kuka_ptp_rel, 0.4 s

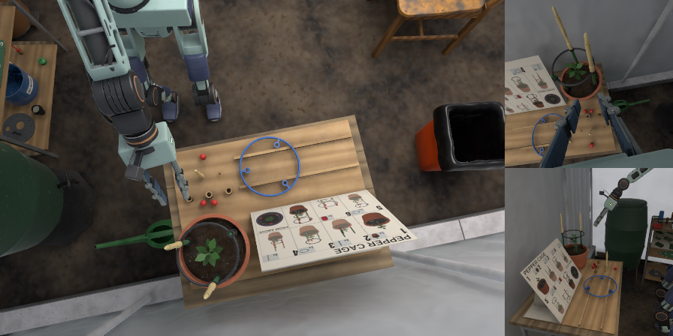R joints -20 19 -6 109 4 20 -3, 612 143 333, 53 12 -84, 24 -97 1, 41. Torso joints 406. Base. Camera 688 327 1097, -17 0 -99, 3 100 0

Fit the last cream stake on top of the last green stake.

PTP_REL {A1 1.35, A2 0.79, A3 3.68, A4 14.72, A5 1.31, A6 -15.84, A7 -2.10}
GRIP(43.8)
